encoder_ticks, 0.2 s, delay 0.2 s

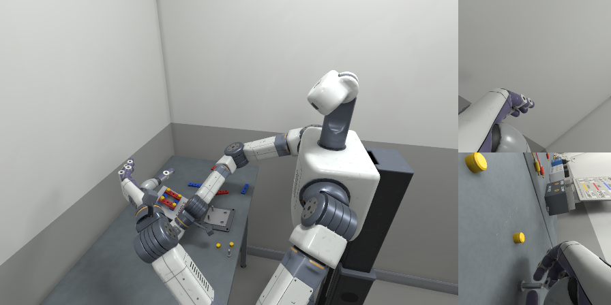R joints 68 9 -96 81 27 -30 7, 594 154 17, 61 7 -79, 7 99 14, 6, tips 18 32 107, 18 62 108, 6 44 74, -10 40 66, -21 39 60. L joints 28 39 1 114 97 -44 58, 542 188 426, 3 -99 13, -99 -5 -14, 96, tips 15 12 123, 21 -106 124, 4 -106 125, -13 -107 122, -28 -104 102. Torso joints 772. Camera 204 693 784, 19 -86 -48, -97 -22 0
2818,2154,956,2969,2354,1704,2123,6,18,32,107,18,62,108,6,44,74,-10,40,66,-21,39,60,2371,2487,2064,3344,3155,1545,2703,96,15,12,123,21,-106,124,4,-106,125,-13,-107,122,-28,-104,102,772

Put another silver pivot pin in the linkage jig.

2818,2154,956,2969,2355,1703,2123,0,18,36,107,19,56,108,6,44,74,-10,40,66,-21,39,60,2371,2487,2063,3344,3155,1545,2703,96,15,12,123,21,-106,124,4,-106,125,-13,-107,122,-28,-104,102,772
